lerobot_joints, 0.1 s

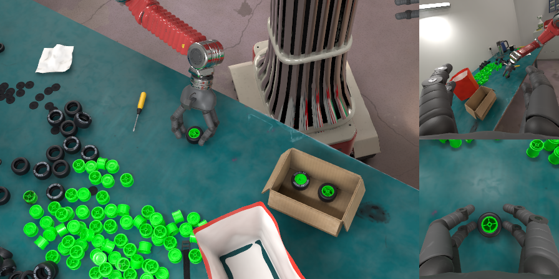R joints -17 58 6 132 23 -81 157, 409 -471 781, 49 -33 -81, -56 -83 0, 50, tips 18 -33 146, 18 33 146, -18 34 146, -18 -33 147. L joints 49 32 -17 114 -67 68 -147, 467 54 1152, 0 -100 -7, -91 3 -41, 126, tips 18 74 147, 18 -74 147, -18 -74 147, -18 74 147. Torso joints 372. Camera 1237 -503 2241, -48 4 -88, 22 97 -7
{"right_j1.pos": -17.0, "right_j2.pos": 57.9, "right_j3.pos": 6.1, "right_j4.pos": 131.9, "right_j5.pos": 22.5, "right_j6.pos": -81.0, "right_j7.pos": 156.8, "right_grip.pos": 39, "right_thumb_x.pos": 18.4, "right_thumb_y.pos": -32.9, "right_thumb_z.pos": 146.5, "right_index_x.pos": 18.4, "right_index_y.pos": 32.7, "right_index_z.pos": 146.4, "right_middle_x.pos": -18.4, "right_middle_y.pos": 33.6, "right_middle_z.pos": 146.1, "right_ring_x.pos": -18.4, "right_ring_y.pos": -32.9, "right_ring_z.pos": 146.5, "left_j1.pos": 48.7, "left_j2.pos": 31.5, "left_j3.pos": -16.7, "left_j4.pos": 113.7, "left_j5.pos": -67.5, "left_j6.pos": 67.6, "left_j7.pos": -146.8, "left_grip.pos": 100, "left_thumb_x.pos": 18.4, "left_thumb_y.pos": 74.0, "left_thumb_z.pos": 146.6, "left_index_x.pos": 18.4, "left_index_y.pos": -74.1, "left_index_z.pos": 146.5, "left_middle_x.pos": -18.4, "left_middle_y.pos": -74.1, "left_middle_z.pos": 146.5, "left_ring_x.pos": -18.4, "left_ring_y.pos": 74.1, "left_ring_z.pos": 146.5, "t1.pos": 371.9}

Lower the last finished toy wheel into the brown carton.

{"right_j1.pos": -16.9, "right_j2.pos": 58.0, "right_j3.pos": 6.2, "right_j4.pos": 132.0, "right_j5.pos": 22.8, "right_j6.pos": -81.2, "right_j7.pos": 156.8, "right_grip.pos": 36, "right_thumb_x.pos": 18.4, "right_thumb_y.pos": -31.9, "right_thumb_z.pos": 146.5, "right_index_x.pos": 18.4, "right_index_y.pos": 31.7, "right_index_z.pos": 146.4, "right_middle_x.pos": -18.4, "right_middle_y.pos": 32.6, "right_middle_z.pos": 146.1, "right_ring_x.pos": -18.4, "right_ring_y.pos": -31.9, "right_ring_z.pos": 146.5, "left_j1.pos": 48.7, "left_j2.pos": 31.5, "left_j3.pos": -16.7, "left_j4.pos": 113.7, "left_j5.pos": -67.5, "left_j6.pos": 67.6, "left_j7.pos": -146.8, "left_grip.pos": 100, "left_thumb_x.pos": 18.4, "left_thumb_y.pos": 74.0, "left_thumb_z.pos": 146.6, "left_index_x.pos": 18.4, "left_index_y.pos": -74.1, "left_index_z.pos": 146.5, "left_middle_x.pos": -18.4, "left_middle_y.pos": -74.1, "left_middle_z.pos": 146.5, "left_ring_x.pos": -18.4, "left_ring_y.pos": 74.1, "left_ring_z.pos": 146.5, "t1.pos": 371.9}
